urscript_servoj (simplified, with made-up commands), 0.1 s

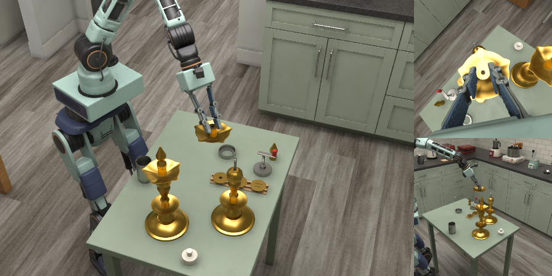R joints -71 33 -83 111 48 35 -19, 594 12 1150, 55 -13 -82, -24 -97 -1, 26. Torso joints 407. Base. Camera 1396 -890 2132, -51 56 -65, 74 67 -1
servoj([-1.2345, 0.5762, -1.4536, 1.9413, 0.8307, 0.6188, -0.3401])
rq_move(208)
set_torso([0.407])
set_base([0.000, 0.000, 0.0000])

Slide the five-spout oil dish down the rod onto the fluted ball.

servoj([-1.0175, 0.5495, -1.3055, 1.7633, 0.8373, 0.7034, -0.4612])
rq_move(255)
